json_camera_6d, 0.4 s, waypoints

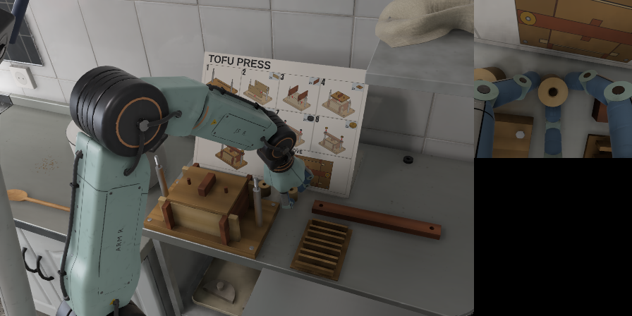R 130 81 1081, 25 49 83, 75 44 -49, 30, tips 0 -24 147, 19 11 146, -19 11 146. Base. Camera 774, -9 -78 -63
{"arm": {"position": [0.130, 0.081, 1.081], "rotation": [0.612, -0.748, 0.257, 0.749, 0.444, -0.491], "gripper": 0.030, "thumb": [0.000, -0.024, 0.147], "index": [0.019, 0.011, 0.146], "middle": [-0.019, 0.011, 0.146]}, "base": [0.000, 0.000, 0.000]}

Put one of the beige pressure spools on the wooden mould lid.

{"arm": {"position": [0.130, 0.081, 1.081], "rotation": [0.612, -0.748, 0.256, 0.749, 0.444, -0.491], "gripper": 0.011, "thumb": [0.000, -0.015, 0.143], "index": [0.009, 0.005, 0.141], "middle": [-0.009, 0.005, 0.142]}, "base": [0.000, 0.000, 0.000]}
